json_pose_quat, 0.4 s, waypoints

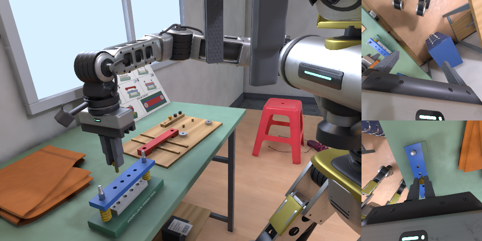R 530 -90 138, -1 0 -100, 78 -63 -1, 14. L 361 180 382, 0 0 -100, 0 100 0, 110. Base. Camera 462 421 424, -16 -91 -38, -98 20 -7
{"right": {"position": [0.530, -0.090, 0.138], "rotation": [0.002, -0.901, -0.433, 0.005], "gripper": 0.014}, "left": {"position": [0.361, 0.180, 0.382], "rotation": [0.000, 0.000, 1.000, 0.000], "gripper": 0.110}, "base": [0.000, 0.000, 0.000]}

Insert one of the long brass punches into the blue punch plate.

{"right": {"position": [0.539, -0.068, 0.134], "rotation": [0.000, -0.903, -0.430, 0.000], "gripper": 0.000}, "base": [0.000, 0.000, 0.001]}
